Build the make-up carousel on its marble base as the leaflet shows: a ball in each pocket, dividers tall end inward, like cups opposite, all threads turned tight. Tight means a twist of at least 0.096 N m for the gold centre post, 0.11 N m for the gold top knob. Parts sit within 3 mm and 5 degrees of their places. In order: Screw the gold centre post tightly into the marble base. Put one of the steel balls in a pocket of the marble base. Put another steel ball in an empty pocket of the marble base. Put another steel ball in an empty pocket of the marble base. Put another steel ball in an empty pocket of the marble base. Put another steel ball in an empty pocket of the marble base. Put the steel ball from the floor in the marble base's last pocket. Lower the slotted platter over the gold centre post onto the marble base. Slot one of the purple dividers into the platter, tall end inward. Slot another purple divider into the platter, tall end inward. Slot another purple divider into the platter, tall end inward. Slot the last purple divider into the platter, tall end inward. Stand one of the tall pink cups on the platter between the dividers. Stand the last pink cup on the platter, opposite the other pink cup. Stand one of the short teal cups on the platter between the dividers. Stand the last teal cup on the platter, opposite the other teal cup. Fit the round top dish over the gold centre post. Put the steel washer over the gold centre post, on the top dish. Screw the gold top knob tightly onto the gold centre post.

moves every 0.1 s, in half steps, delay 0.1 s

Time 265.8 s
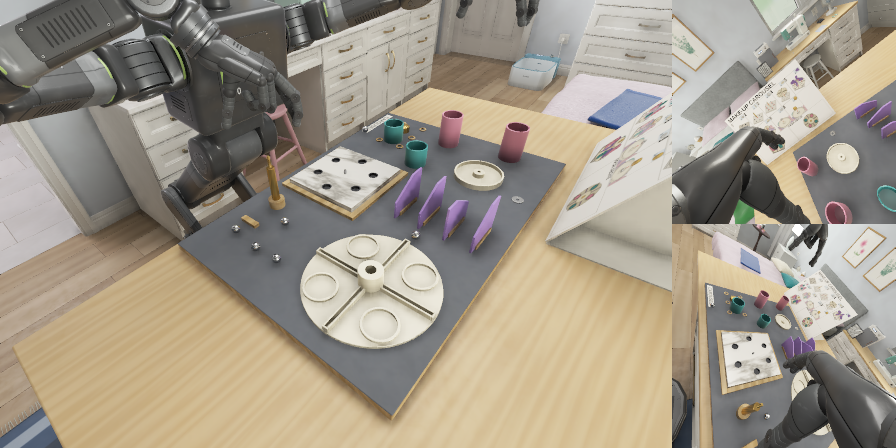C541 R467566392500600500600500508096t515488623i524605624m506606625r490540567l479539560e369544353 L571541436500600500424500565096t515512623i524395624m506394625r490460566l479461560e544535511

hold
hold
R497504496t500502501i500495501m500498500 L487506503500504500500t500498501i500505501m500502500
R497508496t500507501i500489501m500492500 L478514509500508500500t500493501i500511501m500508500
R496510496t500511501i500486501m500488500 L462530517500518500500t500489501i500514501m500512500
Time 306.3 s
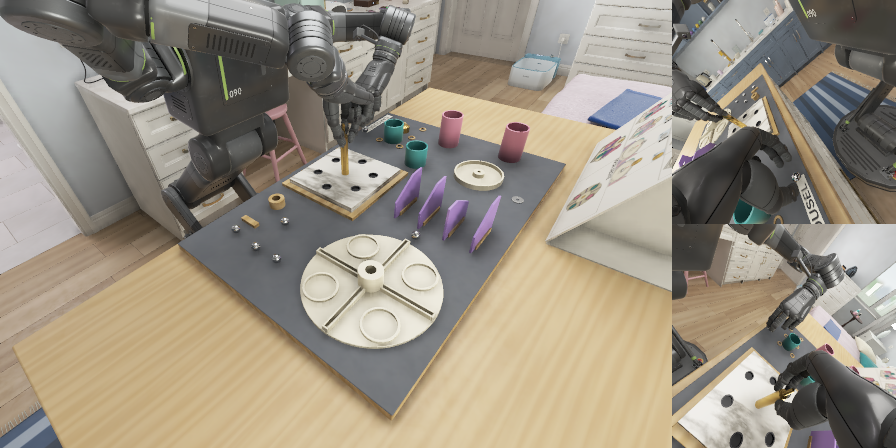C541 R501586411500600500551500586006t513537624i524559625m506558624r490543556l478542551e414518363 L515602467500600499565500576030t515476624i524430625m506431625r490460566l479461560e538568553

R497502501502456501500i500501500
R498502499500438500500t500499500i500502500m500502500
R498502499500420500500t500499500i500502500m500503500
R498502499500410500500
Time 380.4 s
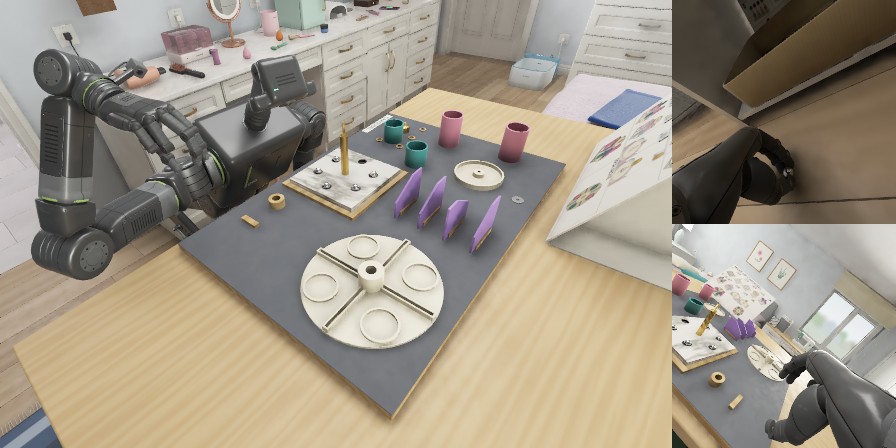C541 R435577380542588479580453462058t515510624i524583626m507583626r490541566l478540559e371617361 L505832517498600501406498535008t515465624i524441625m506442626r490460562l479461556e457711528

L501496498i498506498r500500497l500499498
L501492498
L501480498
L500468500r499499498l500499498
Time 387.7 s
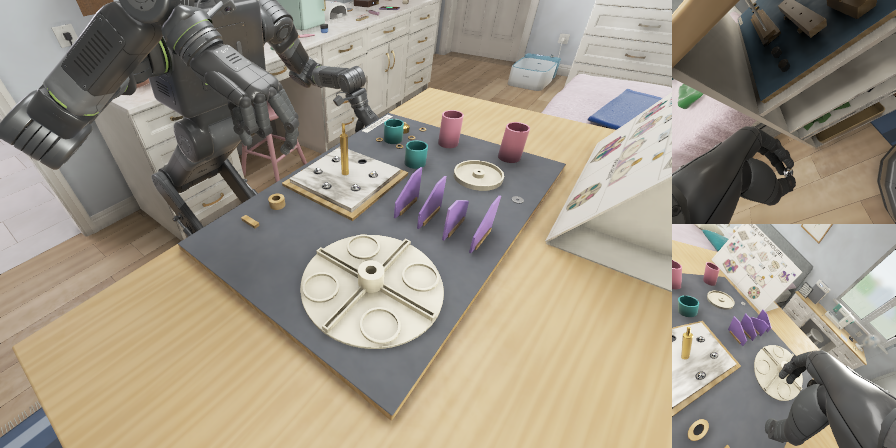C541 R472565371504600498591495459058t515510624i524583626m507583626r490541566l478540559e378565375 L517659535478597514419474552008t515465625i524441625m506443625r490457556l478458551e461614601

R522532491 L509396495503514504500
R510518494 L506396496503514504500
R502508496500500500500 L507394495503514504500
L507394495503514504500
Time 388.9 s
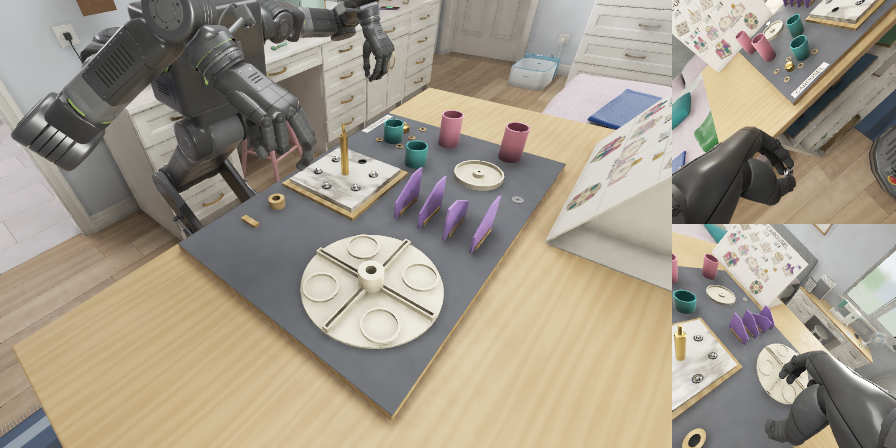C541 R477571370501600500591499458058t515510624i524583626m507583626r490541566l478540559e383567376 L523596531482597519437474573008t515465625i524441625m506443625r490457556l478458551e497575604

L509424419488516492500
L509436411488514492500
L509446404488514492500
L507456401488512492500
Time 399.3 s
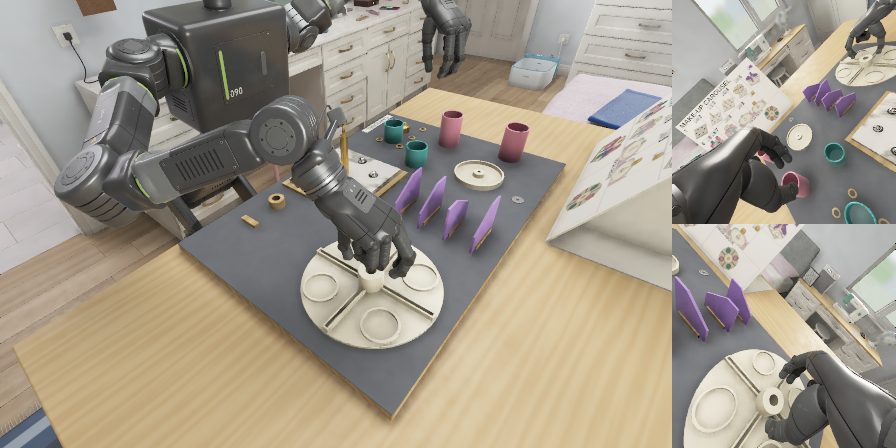C541 R510598338500600500591500458058t515510624i524583626m507583626r490541566l478540559e409577351 L552567445496600499444499583026t515474625i524433626m506433625r490460566l479461559e530515540

L512490562496472512500e481544593
L508492564495470515500e479550592
L508492564494468517500e479556592
L504496564493468519500e479564592
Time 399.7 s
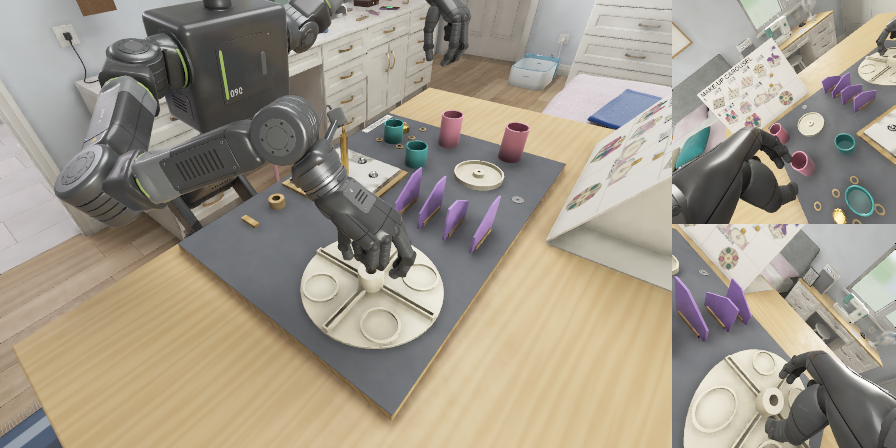C541 R510598338500600500591500458058t515510624i524583626m507583626r490541566l478540559e409577351 L555564459488599494428495569026t515474625i524433626m506433625r490460566l479461559e526516551

L501500561491470518500e481572589
L498502557490470520500e482582587
L498506553488472521500e485590580
L503508548488474521500e488598574
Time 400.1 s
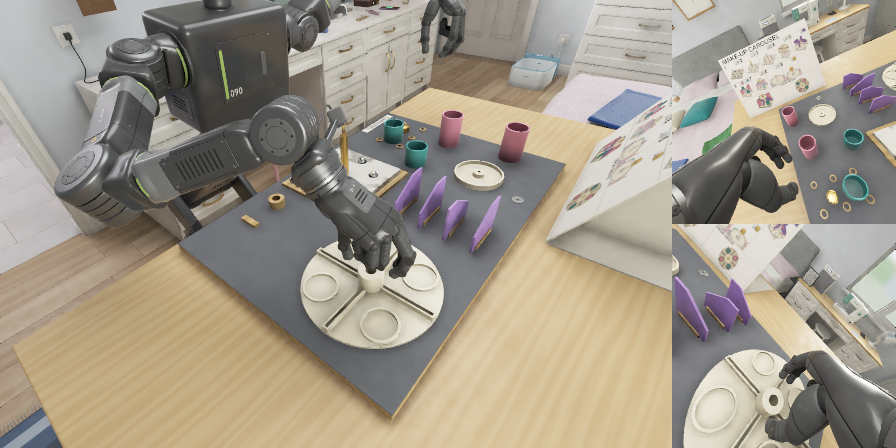C541 R510597338500600500591500458058t515510624i524583626m507583626r490541566l478540559e409577351 L555564470478597486417490555026t515474625i524433626m506433625r490460566l479461559e521521563

L509508540487476518500e492602565
L515512532485480517500e498608555
L521514521484484514500e504614546
L526520511485486513500e510612534
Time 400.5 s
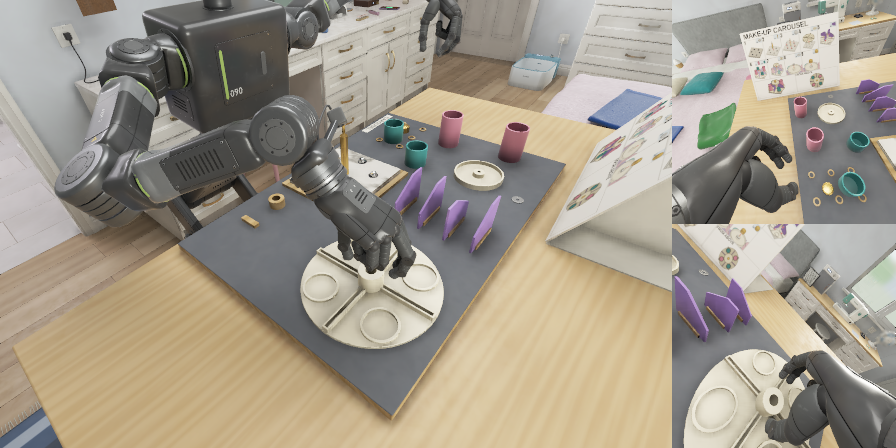C541 R510598338500600500591500458058t515510624i524583626m507583626r490541566l478540559e409577351 L556566480469591472411482541026t515474625i524433626m506433625r490460566l479461559e517530572

L528522498487490509500e513602524
L527528491487492509500e505568518
L535574497494488517500e523622507
L521552461494502513500e557678475
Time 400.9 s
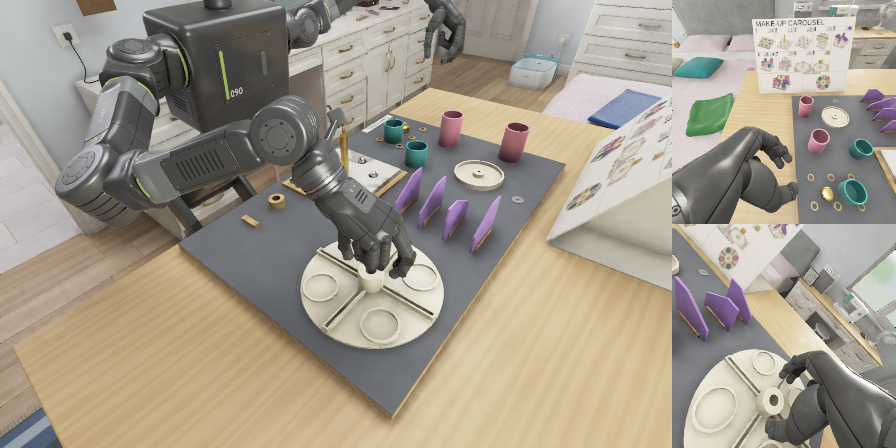C541 R510598338500600499591500458058t515510624i524583626m507583626r490541566l478540559e409577351 L560572482463583459410478537026t515474625i524433626m506433625r490460566l479461559e518540576

L503508421488516505500e568646444
L495480411490520497500e543544450
L494502426498514499500e519506476
L492512427500514500500e515502478
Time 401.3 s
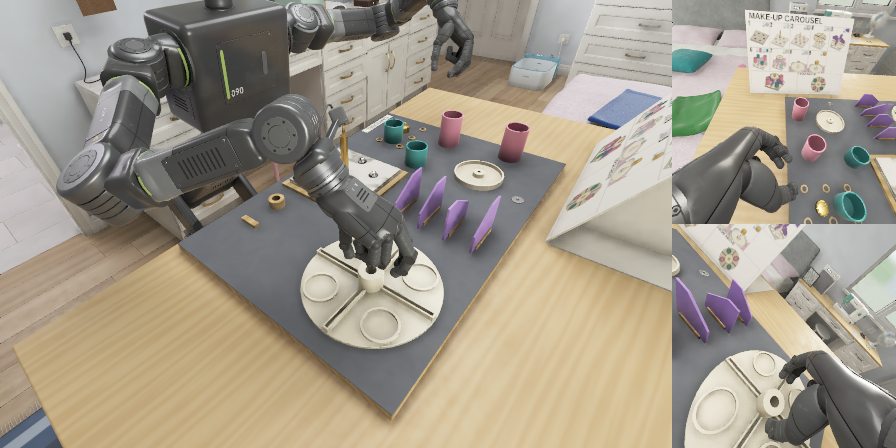C541 R510597339500600499591500458058t515510624i524583626m507583626r490541566l478540559e409577351 L563577476458579455412476541026t515474625i524433626m506433625r490460566l479461559e531568565

L489508423501516498500e518496473
L486504420504518496500e521492466
L485498419506518492500e522484464
L480492419508518488500e520478465
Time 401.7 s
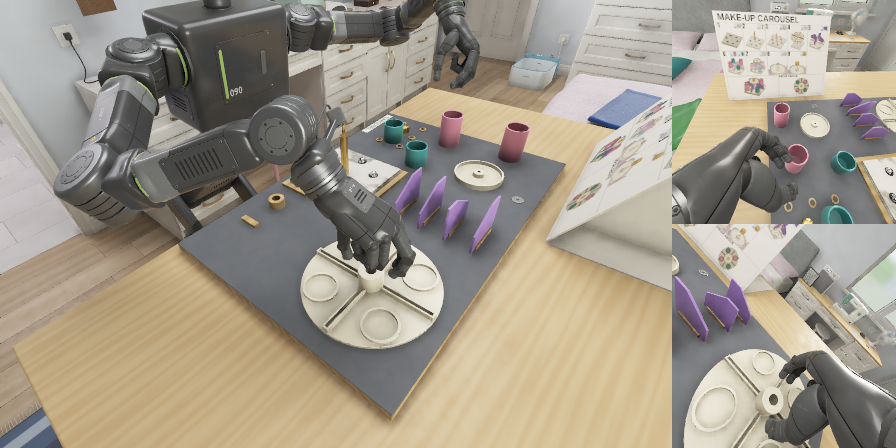C541 R510597338500600499591500458058t515510624i524583626m507583626r490541566l478540559e409577351 L562578460455580461417477551026t515474625i524433626m506433625r490460566l479461559e538569553

L478488422510516485500e517472466
L476484428511516483500e513466469
L477482435513514482500e510462476
L480480441514512480500e507458477
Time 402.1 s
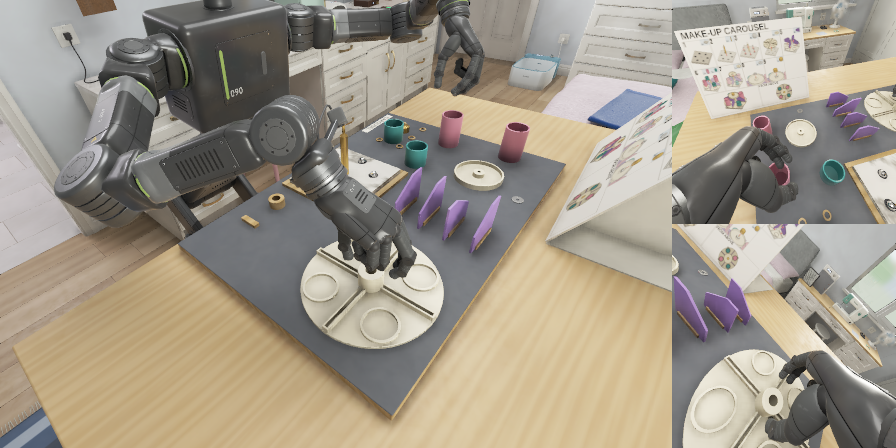C541 R510598338500600499591500458058t515510624i524583626m507583626r490541566l478540559e409577351 L559576445458586472421481559026t515474625i524433626m506433625r490460566l479461559e545563539

L483476445513510478500e504454479
L485476450513510478500e500458487
L486476457513508478500e497458492
L488476465513506478500e495458502
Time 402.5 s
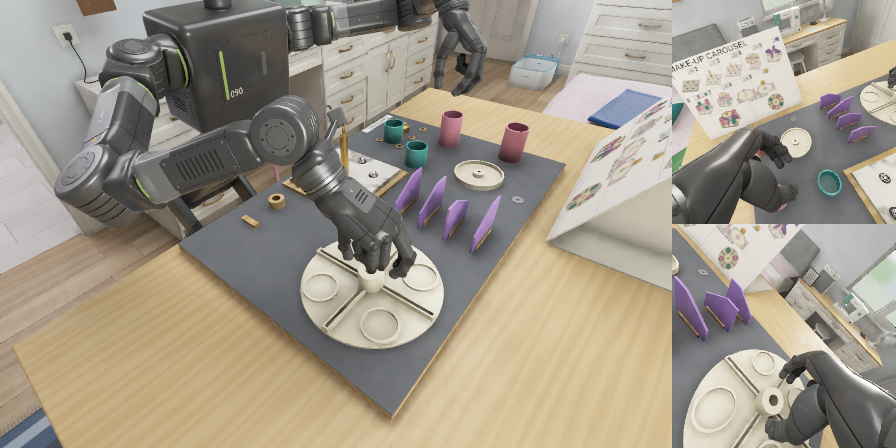C541 R510597338500600499591500458058t515510624i524583626m507583626r490541566l478540559e409577351 L556572435470594483424487563026t515474625i524433626m506433625r490460566l479461559e547552527

L491476469512504477500e494462504
L493474474511504478500e495468511
L495476478510502480500e492472516
L497478483509502482500e492474521
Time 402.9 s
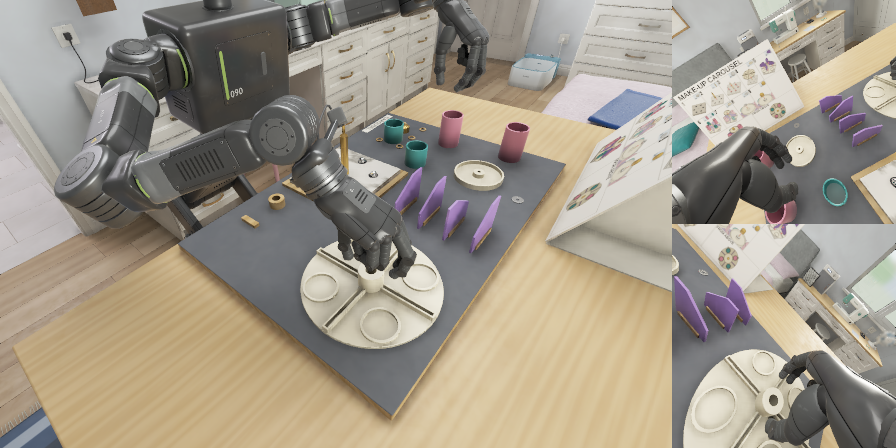C541 R510597338500600499591500458058t515510624i524583626m507583626r490541566l478540559e409577351 L556567429484598492424493565026t515474625i524433626m506433625r490460566l479461559e546541519

L498482486508500484500e493480528
L497482487507500486500e495486529
L498484490505500489500e497492534
L498490495504500491500e499500538
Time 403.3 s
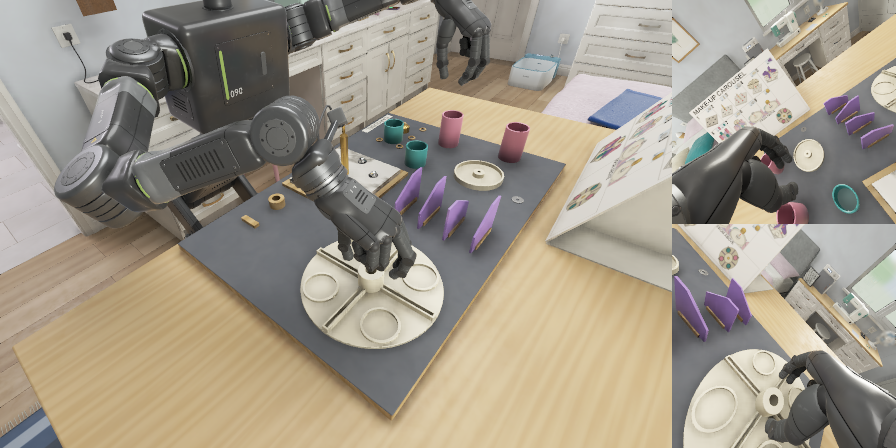C541 R510598338500600499591500458058t515510624i524583626m507583626r490541566l478540559e409577351 L556563427495600498424498565026t515474625i524433626m506433625r490460566l479461559e544533515

L498494495504500493500e502508541
L497496496e504512542
hold
hold
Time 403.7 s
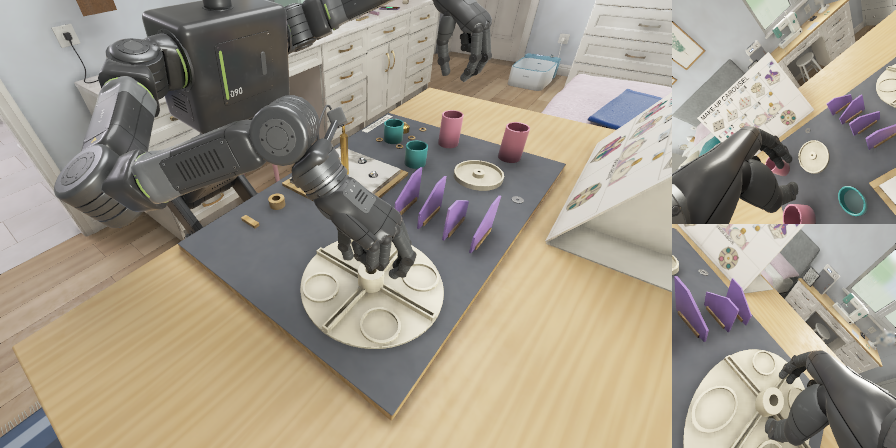C541 R510598338500600499591500458058t515510624i524583626m507583626r490541566l478540559e409577351 L557562426500600500424500565026t515474625i524433626m506433625r490460566l479461559e543530513

hold
R498516499t500501500i500499500m500499500 L498504486
R499528497t500505500i500495500m500495500 L500510469
R499536497502498501500 L505528440
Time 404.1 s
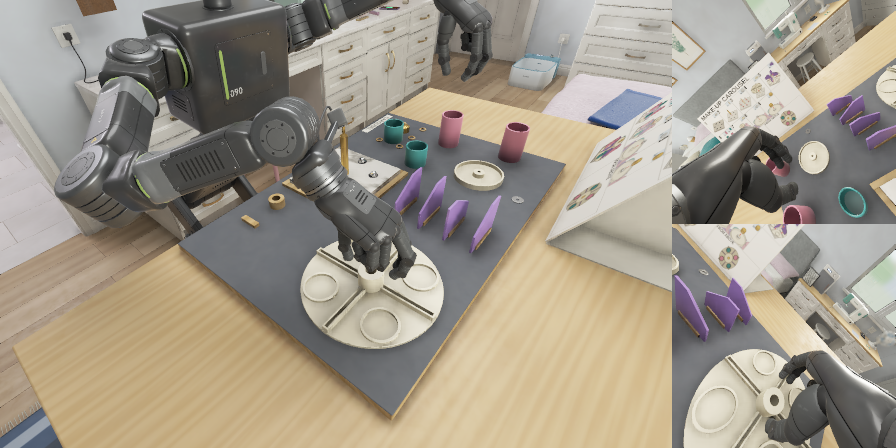C541 R510598338500600499591500458058t515510624i524583626m507583626r490541566l478540559e409577351 L557562426500600500424500565026t515474625i524433626m506433625r490460566l479461559e543530513

R497530496t500505500i500495500m500495500 L508544417
R498522499t500504500i500495500m500494500 L511560396
Rt500504500i500495500m500494500 L511566387
Rt500504500i500494500m500494500 L513570384e497540443
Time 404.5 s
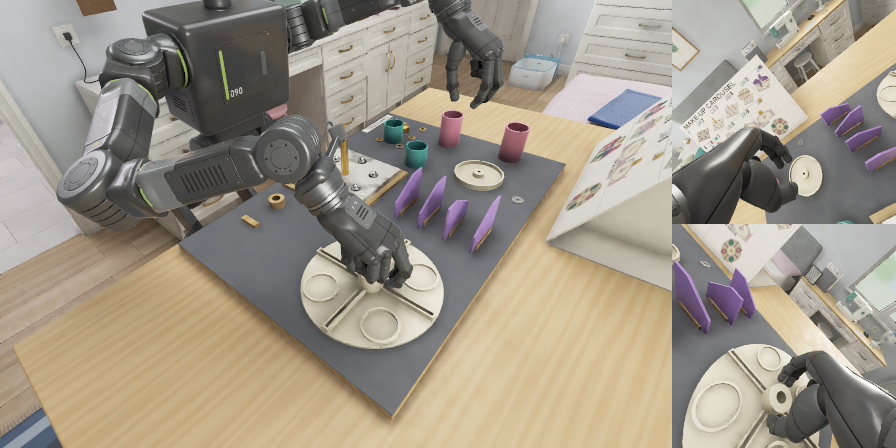C541 R510604338500600500591500459045t515516624i524576626m507576626r490541566l478540559e408579352 L559571409500600501424499565026t515474625i524433626m506433625r490460566l479461559e542533499

Rt500504500i500494500m500494500 L511568387e492538440
Rt500504500i500494500m500494500 L510564402
Rt500499500i500494500m500494500 L507558423
Rt500499500i500497500m500499500 L506546452
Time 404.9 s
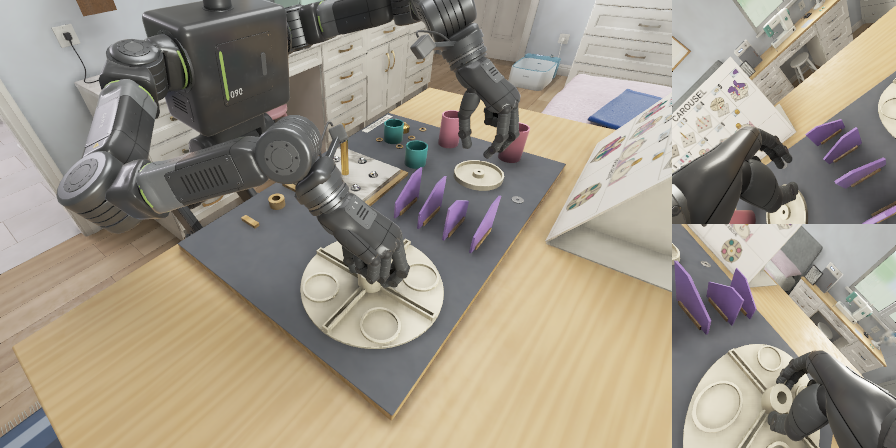C541 R510604338500600500591500459035t515519625i524569626m507569626r490541566l478540559e408579352 L561583388499600501424499565026t515474625i524433626m506433625r490460566l479461559e537539480

R497500501t500509498i499496499m500496498r500500499l501500500 L503532475
R496488504t501519496i499494498m499494497r500500497l501500498 L500516491
R495470511t502525494i498490497m499490496
R493440528t502522495r500500497l501500497 L496500498498500499500
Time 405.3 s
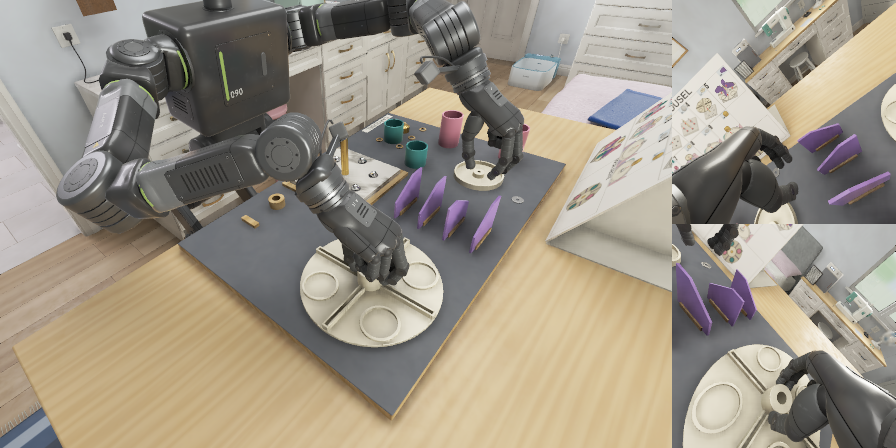C541 R510602339500600500591500459033t515521624i524568626m506568625r490541565l479540558e408579352 L562589384500600500424499565026t515474625i524433626m506433625r490460566l479461559e535544474

R490416551t502522495i498488497m500488496r500500497
R490398571r500500497l500500498
R488392583r500500497l500500498e569448510
R487392589m500489496r500500497l500500498 L499502497
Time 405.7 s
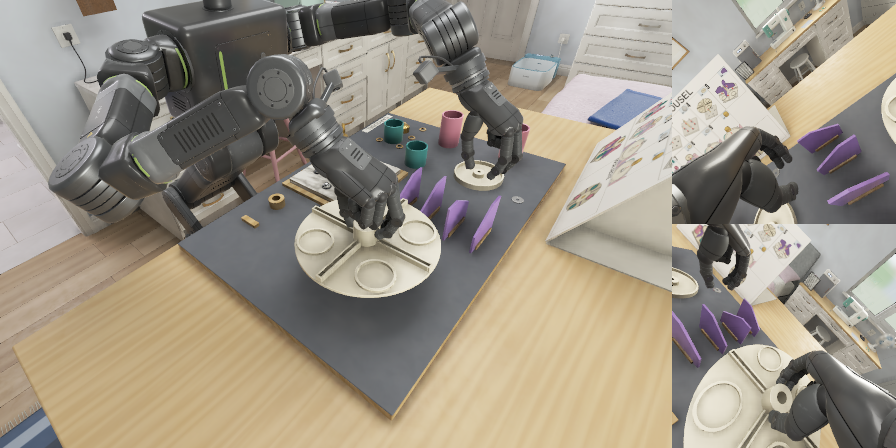C541 R509588347500600500591500459032t515521624i524568626m506568625r490541562l479540556e409573351 L562589384500600500424500565026t515474625i524433626m506433625r490460566l479461559e535544474

R485394593502502501500
R484404599r500501497l500501498
R483414610e588422526
R482438623e575404528
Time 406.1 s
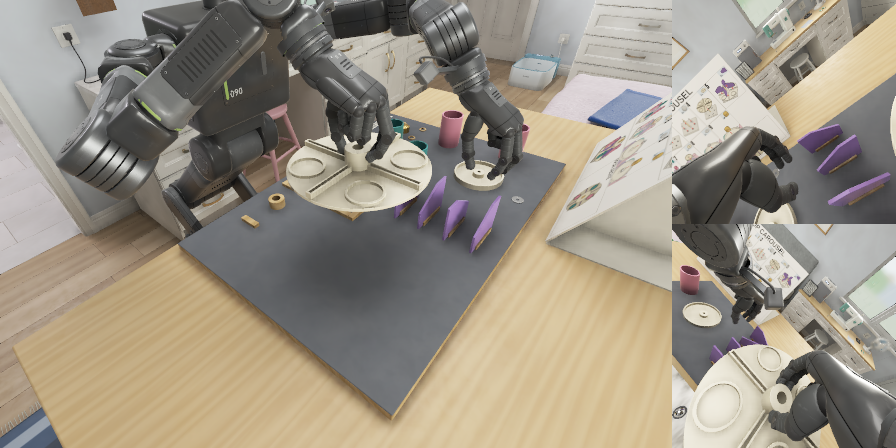C541 R507565369500600500591500458032t515521624i524568626m506568625r490541558l479540553e416564351 L562589384500600500424500565026t515474625i524433626m506433625r490460566l479461559e535544474

R481462633r499501498l500501498e571398533
R478494634e574412539
R480522631e577424543
R483538610e582446545
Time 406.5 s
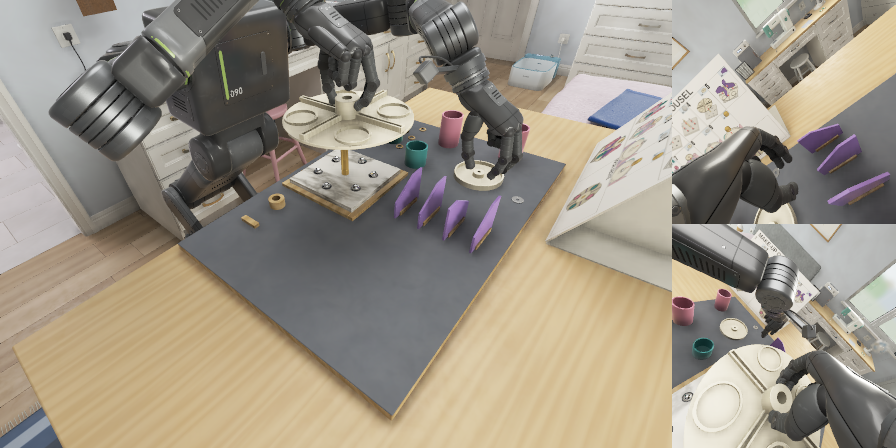C541 R503560395500600499591500458032t515521624i524568626m506568625r490542556l478541551e421549353 L562589384500600500424500565026t515474625i524433626m506433625r490460566l479461559e535544474

R487542585e588466548
R489540553e580486542
R492532525
R495518506
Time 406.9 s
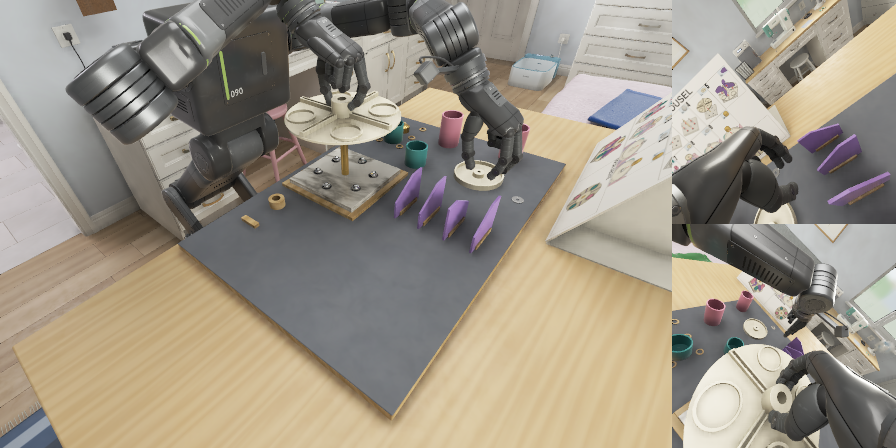C541 R501567410500600500591500458032t515521624i524568626m506568625r490542556l478541551e426545356 L562589384500600500424500565026t515474625i524433626m506433625r490460566l479461559e535544474

hold
hold
hold
hold
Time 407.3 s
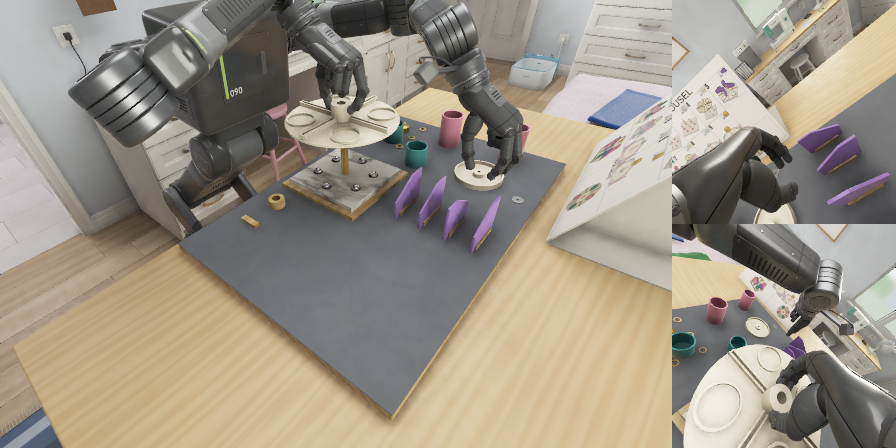C541 R501569411500600500591500458032t515521624i524568626m506568625r490542556l478541551e427546356 L562589384500600500424500565026t515474625i524433626m506433625r490460566l479461559e535543474

hold
R497498496500502500500
R497496496
hold
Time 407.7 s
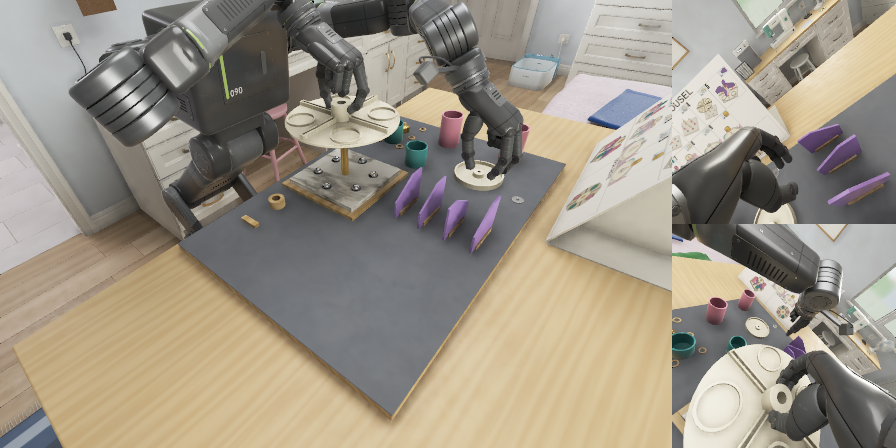C541 R501569411499600500590500457032t515521624i524568626m506568625r490542556l478541551e427546356 L562589384500600500424500565026t515474625i524433626m506433625r490460566l479461559e535543474

hold
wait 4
R497502496t501522495r500501500
R497506496503498499500
R498510495
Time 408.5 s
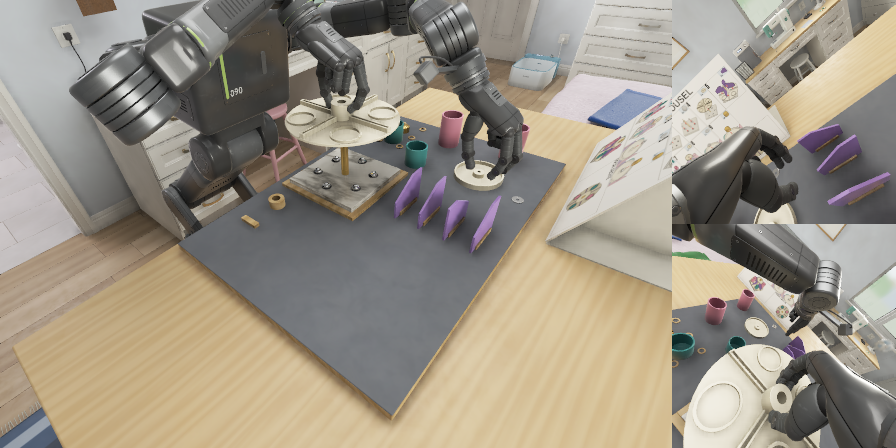C541 R501569411499600500590500457032t515521624i524568626m506568625r490542556l478541551e427546357 L562589384500600500424500565026t515474625i524433626m506433625r490460566l479461559e535543474

R498512495503498499500
R499512497501498498500
R498514499
R496514498
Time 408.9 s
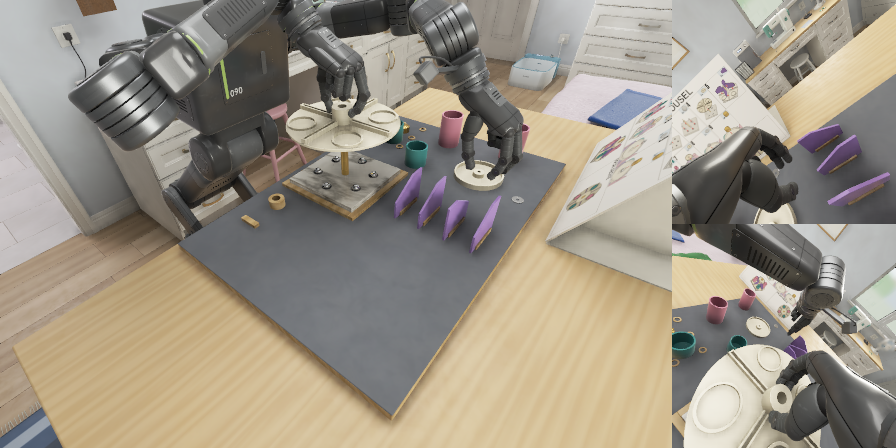C541 R501570411500600501591501458032t515521624i524568626m506568625r490543556l478541551e426548356 L562589384500600500424500565026t515474625i524433626m506433625r490460566l479461559e535543474

R495514497
R497512496
R497512496
R497512496
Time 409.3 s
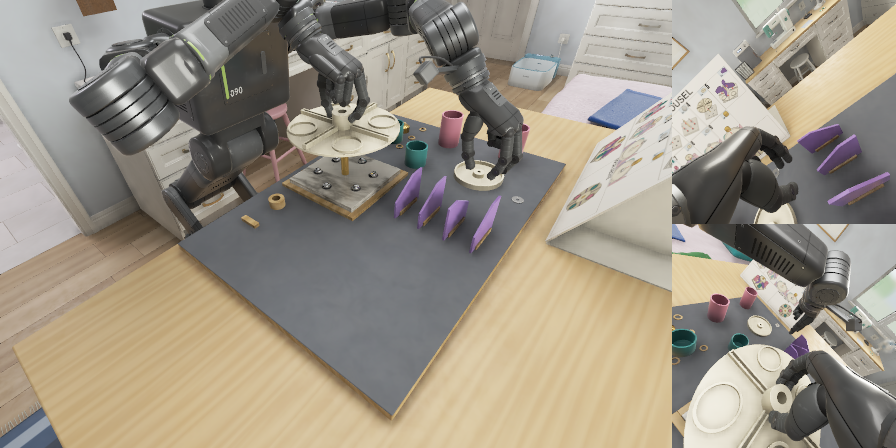C541 R501573411500600501591500458032t515521624i524568626m506568625r490543556l478541551e426549356 L562589384500600500424500565026t515474625i524433626m506433625r490460566l479461559e535543474

R497510496
R496510498
R496508498
R496510498
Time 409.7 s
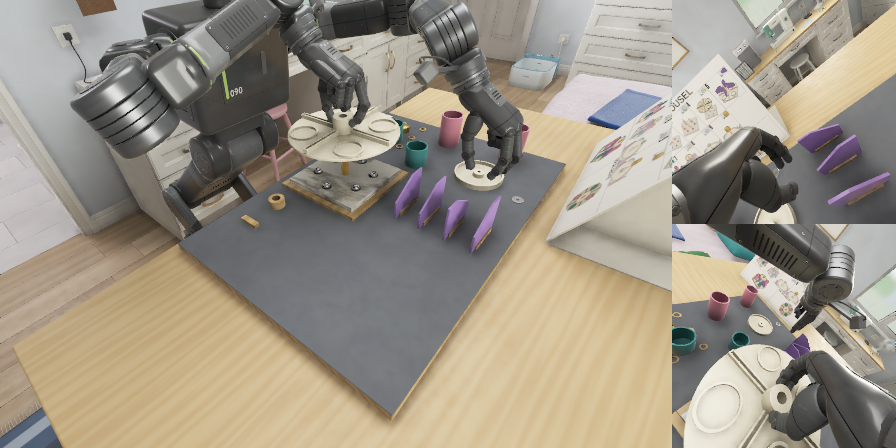C541 R502576411500600501591500458032t515521624i524568626m506568625r490543556l478541551e426550355 L562589384500600500424500565026t515474625i524433626m506433625r490460566l479461559e535543474

R497510496
R497512496
R497512496
R497512496
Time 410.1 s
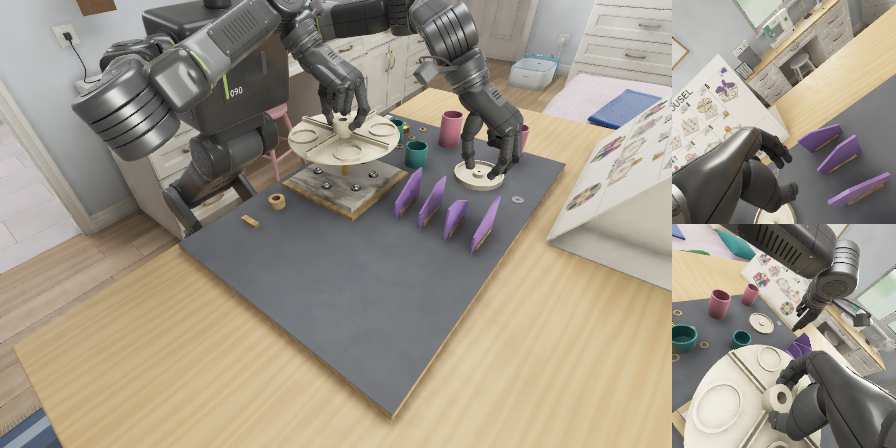C541 R502577411500600501591500458032t515521624i524568626m506568625r490543556l478541551e426551355 L562589384500600500424500565026t515474625i524433626m506433625r490460566l479461559e535543474

hold
hold
hold
R496506498
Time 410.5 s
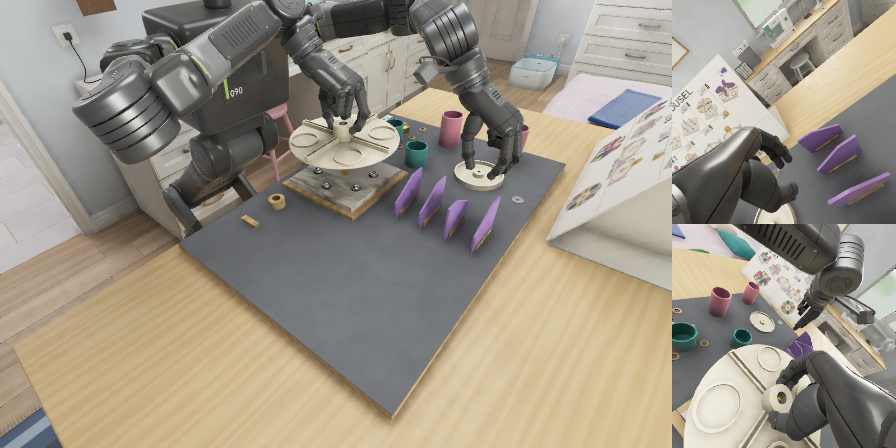C541 R502579411500600501591500458032t515521624i524568626m506568625r490543556l478541551e426552355 L562589384500600500424500565026t515474625i524433626m506433625r490460566l479461559e535543474

R496516498
R496530498
R497542496
R497550496
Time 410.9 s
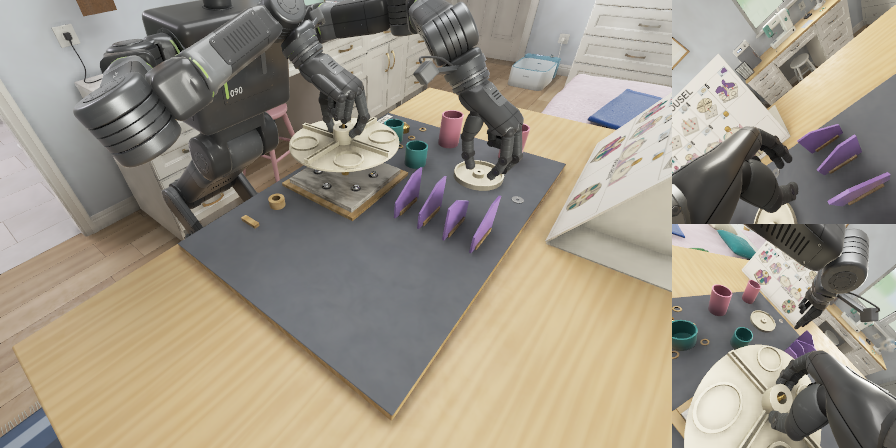C541 R502582411500600501591500458032t514521624i524568626m506568625r490543556l478541551e426553355 L562589384500600500424500565026t515474625i524433626m506433625r490460566l479461559e535543474

R497550496
R496548498
R496544498
R496534498
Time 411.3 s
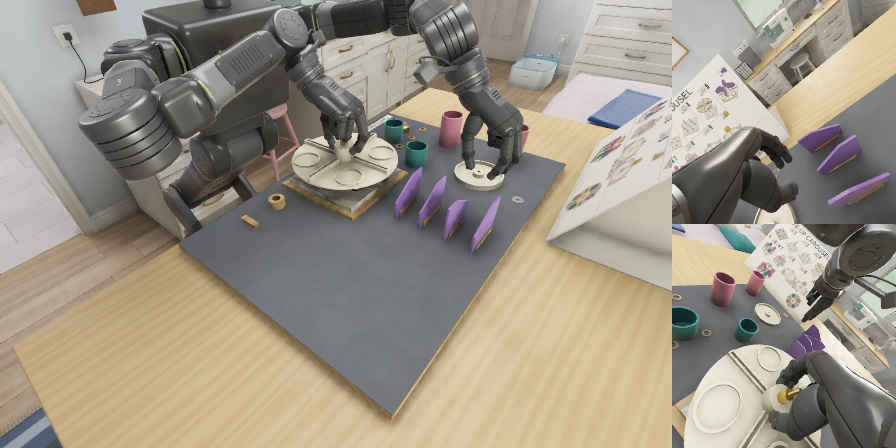C541 R502591411500600501591500458032t514521624i524568626m506568625r490543556l478541551e425559354 L562589384500600500424500565026t515474625i524433626m506433625r490460566l479461559e535543474

R497522496
hold
R497504496
hold
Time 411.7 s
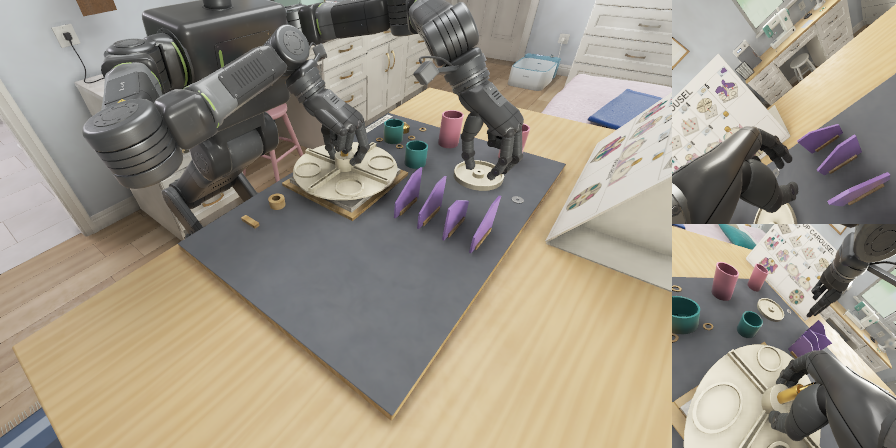C541 R502597411500600501591500458032t514521624i524568626m506568625r490543556l478541551e425561354 L562589384500600500424500565026t515474625i524433626m506433625r490460566l479461559e535543474

hold
Rt501511498i499494499m500495499 L492496489
Rt499500500i500499500m500499500 L482490478
R497498496t500499500i500501500m500501500 L463486457
